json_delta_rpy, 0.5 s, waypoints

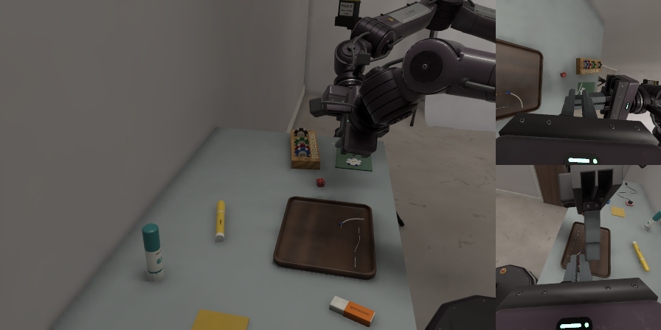R 555 171 135, -8 77 -64, 96 24 17, 4. L 573 188 155, 26 -73 -64, 0 -66 75, 12. Camera 591 947 462, 19 -87 -44, -98 -22 0

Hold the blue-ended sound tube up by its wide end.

{"right": {"position": {"x": -9.2, "y": -11.1, "z": 3.4}, "rotation": {"roll": 1.1, "pitch": -1.2, "yaw": 1.4}, "grip": 0.05}, "left": {"position": {"x": 13.7, "y": 5.5, "z": 0.0}, "rotation": {"roll": 0.4, "pitch": 0.1, "yaw": 0.0}, "grip": 0.08}}
